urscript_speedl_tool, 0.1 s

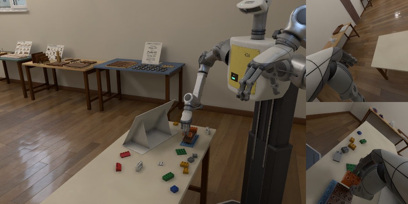R 220 812 1591, 0 100 0, -40 0 -92, 26, tips 15 29 134, 26 71 135, 7 72 135, -11 46 60. L 317 250 749, 0 100 0, 95 0 32, 104, tips 9 10 133, 25 -112 135, 6 -113 135, -11 -113 131. Base. Camera 917, -1 34 94, 100 2 0

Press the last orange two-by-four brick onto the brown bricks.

speedl(in_tool([-0.002, 0.000, 0.006, 0.00, 0.00, 0.00]), a=5) # right
rq_move(228) # right
set_thumb([0.000, 0.000, 0.000]) # right
set_index([0.000, 0.000, 0.000]) # right
set_middle([0.000, 0.000, 0.000]) # right
set_ring([0.000, 0.000, 0.000]) # right
speedl(in_tool([0.000, 0.000, 0.000, 0.00, 0.00, 0.00]), a=5) # left
rq_move(0) # left
set_thumb([0.000, 0.000, 0.000]) # left
set_index([0.000, 0.000, 0.000]) # left
set_middle([0.000, 0.000, 0.000]) # left
set_ring([0.000, 0.000, 0.000]) # left
set_base([0.000, 0.000, 0.00])
